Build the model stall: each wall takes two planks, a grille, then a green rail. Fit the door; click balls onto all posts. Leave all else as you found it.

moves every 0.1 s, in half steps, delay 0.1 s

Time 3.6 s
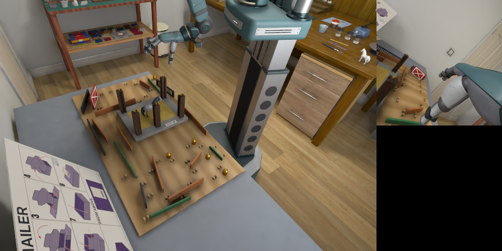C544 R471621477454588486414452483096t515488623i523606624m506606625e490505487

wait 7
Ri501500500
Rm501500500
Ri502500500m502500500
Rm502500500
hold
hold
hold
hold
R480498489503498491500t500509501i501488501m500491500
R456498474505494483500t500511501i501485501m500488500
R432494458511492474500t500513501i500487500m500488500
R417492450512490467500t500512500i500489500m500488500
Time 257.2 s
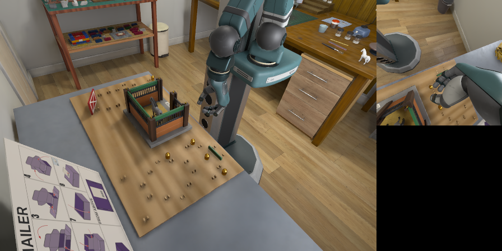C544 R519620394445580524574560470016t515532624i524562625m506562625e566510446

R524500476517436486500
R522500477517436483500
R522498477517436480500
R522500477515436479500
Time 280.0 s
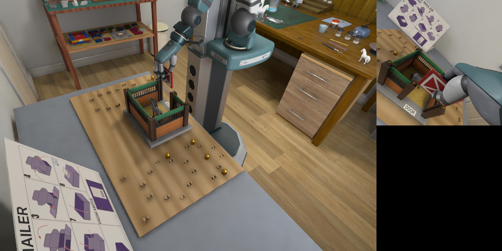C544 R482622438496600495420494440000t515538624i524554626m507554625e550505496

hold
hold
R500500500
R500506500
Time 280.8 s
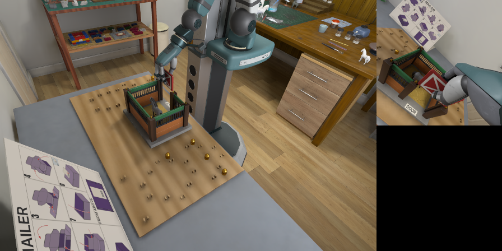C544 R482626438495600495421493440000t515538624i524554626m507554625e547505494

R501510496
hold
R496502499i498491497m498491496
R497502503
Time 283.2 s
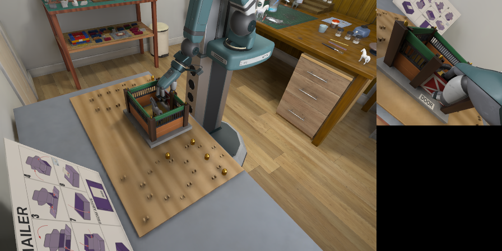C544 R482652438495600495421493440000t515538623i524553626m505553625e525517477

R500512500t502514495i498494497m500494497
Rt500505499i499498499m500498499
Rt500499500i500501500m500501500
R500502500t500497500i500503500m500503500
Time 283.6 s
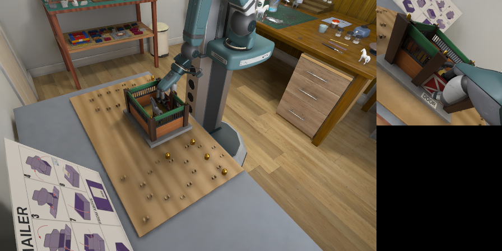C544 R482653438495600495421493440002t515537624i524554626m505554625e524518476

Rt500495500i500505500m500505500
hold
Rt500498500i500506500m500504500
Ri500503500
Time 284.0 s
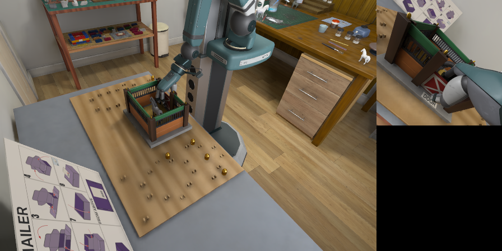C544 R482654438495600495421493440011t514533624i524559626m505559625e524518476

Rm501502500
hold
hold
hold
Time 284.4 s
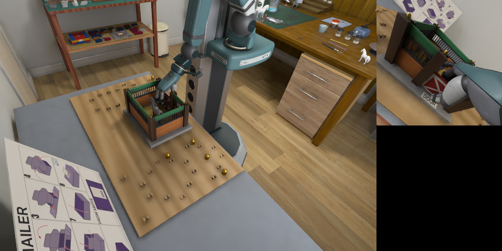C544 R482654438495600495421493440013t515533624i524561626m506561625e524518476

R500474500
R500448500
R501424501
R501414501
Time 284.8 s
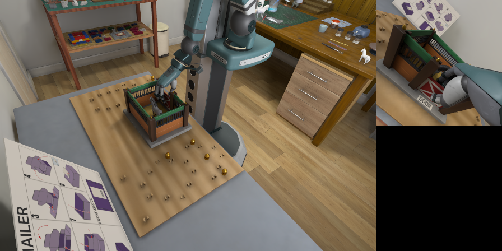C544 R482647438495600495421493440013t515533624i524561626m506561625e528515479

R500408497
R504412490501498499500t500494501i500506500m500506500
R522428466501488499500
R540448439501480499500
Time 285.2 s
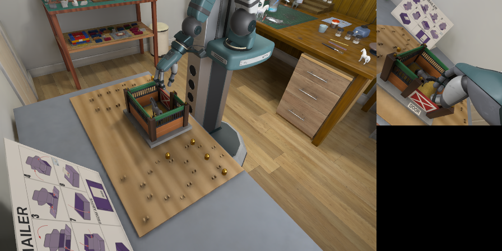C544 R484627435496600495423494437021t515529624i524565626m506565625e546506492

R556474415503474497500
R564492400503470497500m500501500
R570500392503468497500
R572500389503468497500
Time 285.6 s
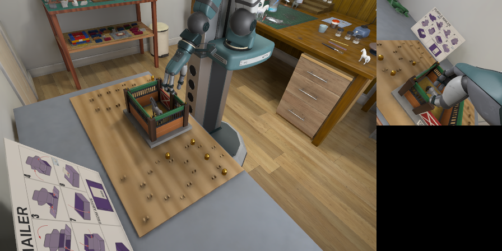C544 R495623417498600497437496422025t514527625i524567626m506567625e549506489

R575502389503470497500
R577502390503472497500
R575502392501474499500
R575502392501474499500
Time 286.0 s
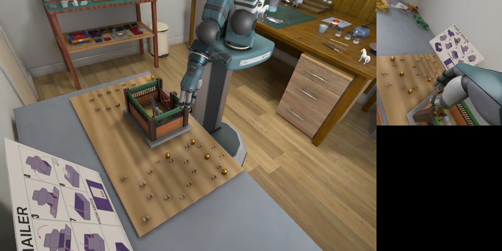C544 R508623397500600499452499412025t514527625i524567626m506567625e548508481

R575506392501476499500
R571516399503478497500
R554542425501484499500
R533570454500490500500
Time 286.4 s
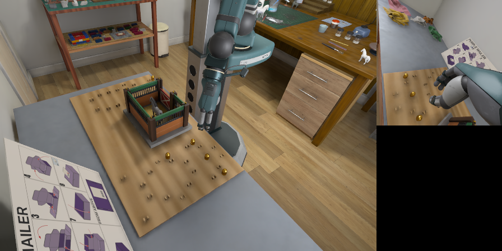C544 R521625377501600502467502406025t514527625i524567626m506567625e548513468

R515586479
R507590493
R504578499
R503560500
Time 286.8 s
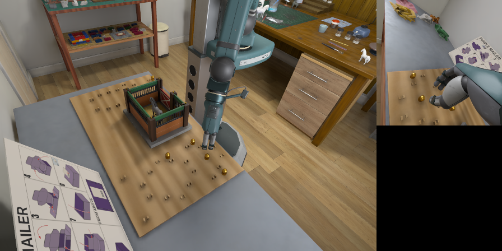C544 R524642373501600502470502405025t514527625i524567626m506567625e546521456

R501532501
R501512501
hold
R500500500
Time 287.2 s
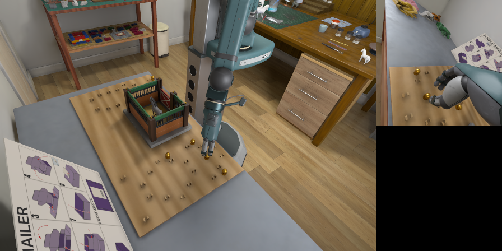C544 R524648373501600502470502405025t514527625i524567626m506567625e545525451

R500502500
R499516501
R499530501
R500536500
R500534500
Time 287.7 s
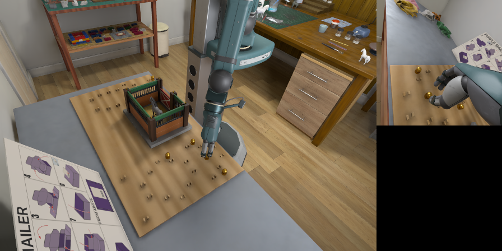C544 R524652373500600502470502405025t514527625i524567626m506567625e544527449

R500530500
R500526500
R500514500
hold
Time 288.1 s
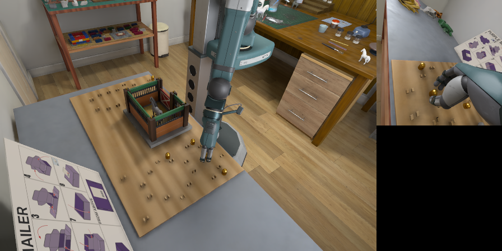C544 R524659373501600502470502405025t514527625i524567626m506567625e543531445

hold
Rt501507500i500494500m500495500
R500500500
Ri500494500m500495500
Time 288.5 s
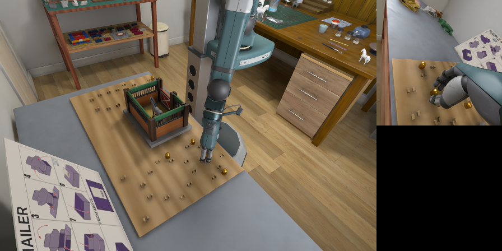C544 R524659373500600502470502405020t515530625i524565626m506565625e543531445

Rt500506500i500494500m500495500
Rt500505500i500494500m500495500
Rt500501500i500499500m500495500
Rt500505498i499497499m500499499
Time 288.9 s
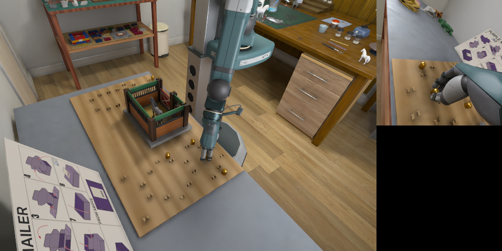C544 R524659373500600502470502405011t515534625i525559626m506560626e543531445

Rt501509497i499496498m500498498
Rt501513496i499494498m500497498
Rt501509497i499495498
hold
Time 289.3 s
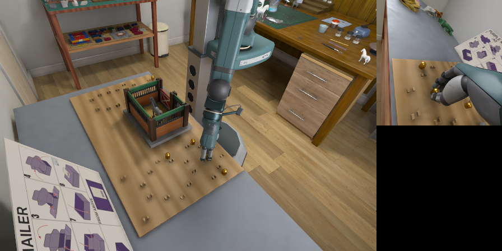C544 R524659373500600502470502405010t515535625i524559626m506560625e543531445

hold
R500474500t501509497
R500448500
R500426500t502510497
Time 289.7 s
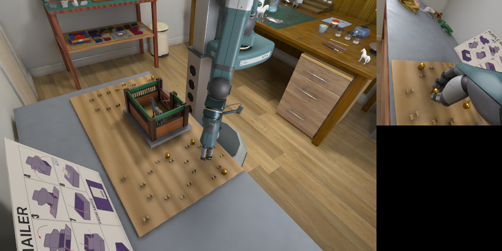C544 R524655373500600502470502405010t515535624i524559626m506560625e543530446

R500418500i499495498
R499412501m500496498
R496410507501502499500i499494498
R489414517501504499500
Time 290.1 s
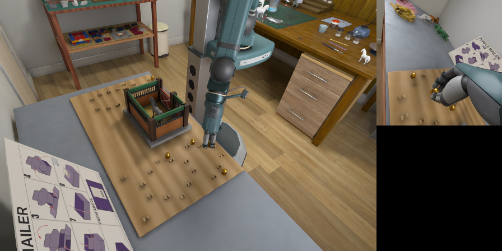C544 R524638373500600502470502405010t515535624i524559625m506560625e546521456

R480420528500506500500t501511497
R467430548500510500500
R453442568500516500500
R441462585499520499500m500495498
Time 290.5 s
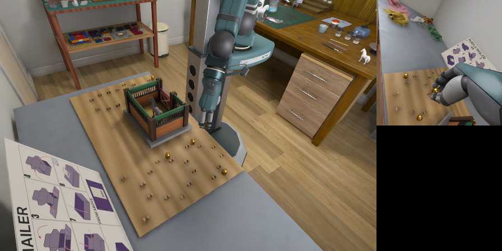C544 R518621383501600501462501407009t515535624i525559625m506560625e549511473

R434482595500524500500
R432494601500526500500
R427500603500528500500
R426502604500528500500
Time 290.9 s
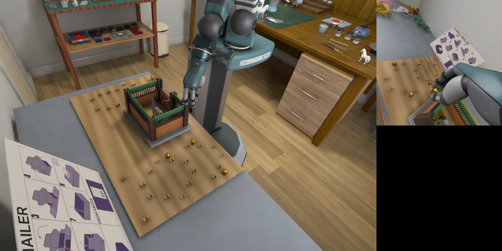C544 R505618403502600500446501416009t515535624i525559625m507560625e550507486

R427502605500530500500
R427500605500530500500
R426500607499532501500
R426500607499534501500
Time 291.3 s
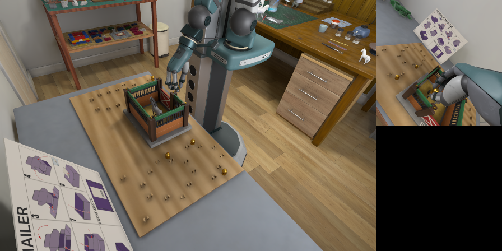C544 R493618421502600499431500427009t515535624i525559625m507560625e551505492

R426502607500534500500t502512496
R429502604501532501500
R434504595501530501500
R453512571501522501500
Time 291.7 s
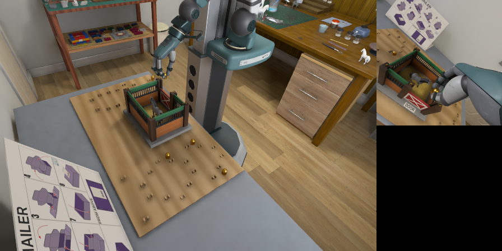C544 R479619442501600497416499445009t515535624i525559625m507560625e552504498

R469522546501514501500
R483518523
R492508509
hold
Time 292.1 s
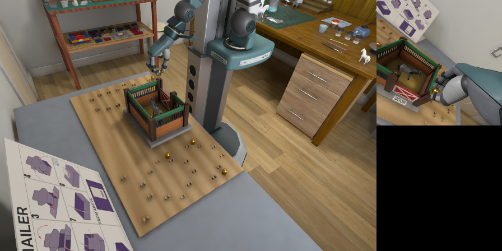C544 R474622450501600497412499453009t515535624i525559625m507560625e549505498

hold
R499500501
hold
R500506500500500503500
R500518500501496504500
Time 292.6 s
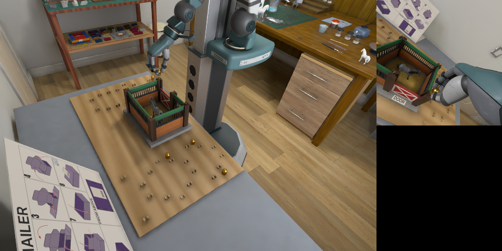C544 R474622450500600498412499453009t515535624i525559625m507560625e549505498

R500526500501494504500
R500524500
R500514500
R500506500
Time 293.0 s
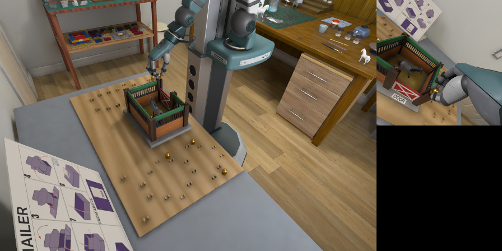C544 R474627450498600498413497450009t515535624i525559625m507560625e545506496

hold
hold
R500504500t503516495i498491498m499493497
R500506500t503519493i498490497m499492496
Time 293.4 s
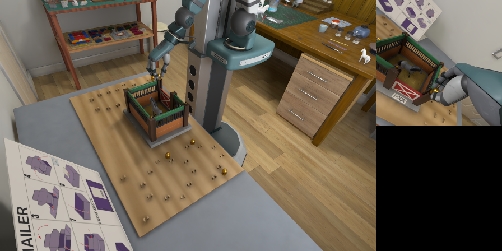C544 R474627450498600498413497450009t515535624i525559625m507560625e545506496

hold
R500504500500500500500
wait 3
R499500499
R499498499
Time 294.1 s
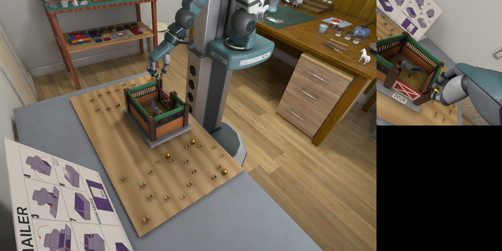C544 R474627450498600498413497450008t516536624i525558626m506559624e545506495

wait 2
Rt501509497i498495498m500496498
Rt500501500i500499500m500499500
Rt500498500i500502500m500502500
Rt500496500i500504500m500504500
Rt500492500i501510500m500509500
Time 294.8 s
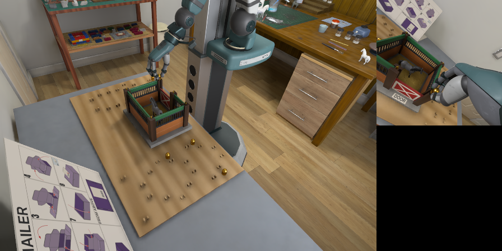C544 R474627450498600498413497450012t516534624i525560626m506561625e545506495

Rt500492499i500510499m500509500
Rt500494500i499505500m500503501
Rt500498500
R501486501
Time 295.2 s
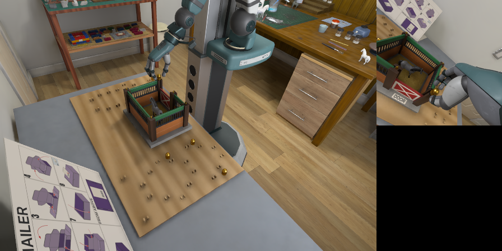C544 R474627450498600498413497450028t515526624i525569625m506569625e545506495

R501462499
R510444487500496500500i500499500
R522438469500488500500
R539454443501480499500
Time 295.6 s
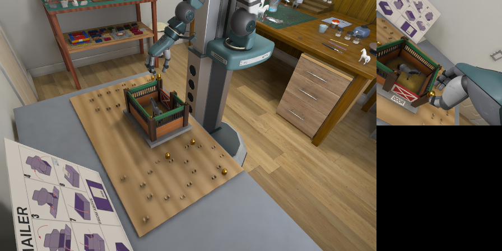C544 R475619448498600498414497449026t515526624i524568626m506567625e553504500

R557486419501474499500
R567512403501468499500
R573524397501468499500
R574526396499468499500
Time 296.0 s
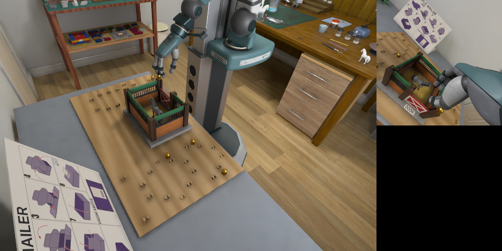C544 R485616434498600499424498435026t515526624i524567626m506567625e554504499

R575526395499468499500
R575526395500470497500
R577526393500470497500
R578526395499472499500
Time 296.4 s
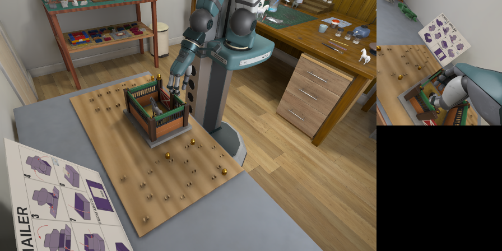C544 R498621414499600500441499420026t515526624i524567626m506567625e550506489

R578526395499472499500
R577526396500474500500
R577526396501476499500
R578526397500478497500
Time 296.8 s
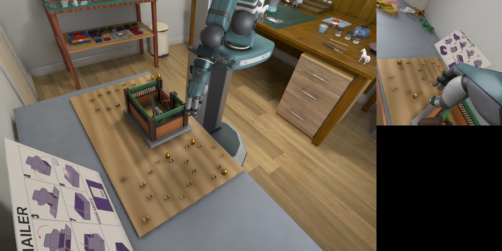C544 R513626393500600500458500409026t515526624i524567626m506567625e548510476

R578526397499478499500
R577530399500480500500
R574532402500480500500
R566546413500484500500
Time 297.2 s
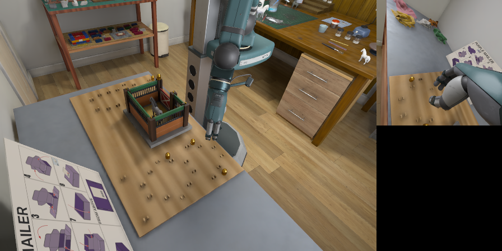C544 R527631372500600502472502404026t515526624i524567626m506567625e549517461

R549564436499490499500
R531572460499494499500
R515566481
R507546496
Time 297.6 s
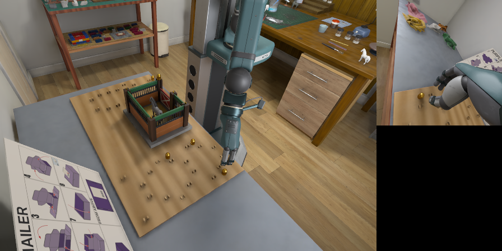C544 R537644357500600502481502402026t515526624i524567626m506567625e550529445

R503522500
hold
hold
hold
R501516501
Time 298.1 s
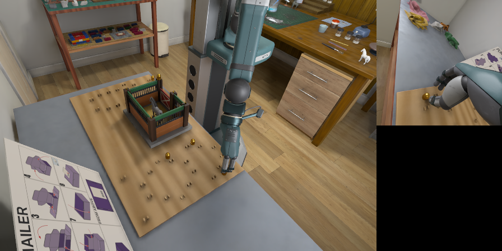C544 R538648357501600502481502402026t515526624i524567626m506567625e550530444

R503532503
R504538501501498501500
R503536500
R501530501500500500500
